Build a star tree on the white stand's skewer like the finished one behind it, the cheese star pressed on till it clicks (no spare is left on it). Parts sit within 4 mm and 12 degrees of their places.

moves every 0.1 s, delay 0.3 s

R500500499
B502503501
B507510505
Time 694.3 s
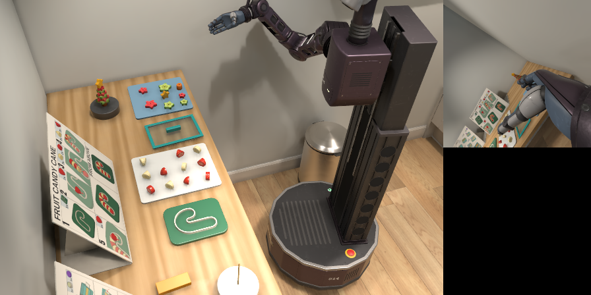C545 R502710631467494406409527530081t513490603i518589604m503590605r489590602l476588586e587754660

B514519510
R498499495 B521529515
B527538518
B532546522
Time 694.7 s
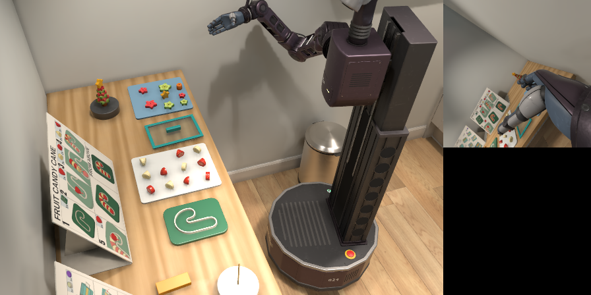C545 R501710628468493406408527529081t513490603i518589604m503590605r489590602l476588586e586754658

B535551525
B538554527
B539555527
B538555527
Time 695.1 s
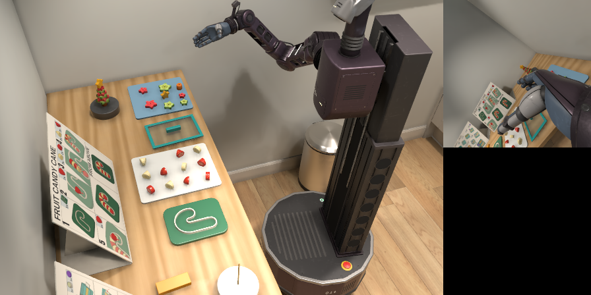C545 R486710603473494404407527524081t513490603i518589604m503590605r489590602l476588586e572754641

B537554526
B535550524
B530543521
B525536518
